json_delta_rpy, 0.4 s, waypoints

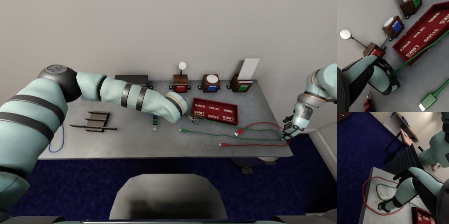R 346 -448 52, 0 0 -100, -86 51 0, 49, tips 13 -3 104, 13 81 105, 5 36 63. L 436 -56 17, -6 -5 -100, -97 24 5, 1, tips 15 -31 88, 16 -52 91, 5 -37 55. Base. Head 0 50. Camera 154 -2 514, 51 0 -86, 0 -100 0

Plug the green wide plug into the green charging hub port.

{"right": {"position": {"x": 0.2, "y": 0.0, "z": -0.3}, "grip": 0.61, "thumb": {"thumb_x": 0.7, "thumb_y": -0.4, "thumb_z": 0.7}, "index": {"index_x": 0.0, "index_y": -0.1, "index_z": 0.0}, "middle": {"middle_x": 0.0, "middle_y": 0.0, "middle_z": 0.1}}, "left": {"position": {"x": -14.0, "y": 9.0, "z": 6.0}, "rotation": {"roll": 0.3, "pitch": -0.7, "yaw": 3.0}, "grip": 0.00, "thumb": {"thumb_x": 2.3, "thumb_y": -18.3, "thumb_z": -11.4}, "index": {"index_x": 4.0, "index_y": 21.0, "index_z": -16.0}, "middle": {"middle_x": 0.0, "middle_y": 0.0, "middle_z": -1.6}}, "base": {"forward": 0.1, "left": -0.2, "turn_left": 0.0}}
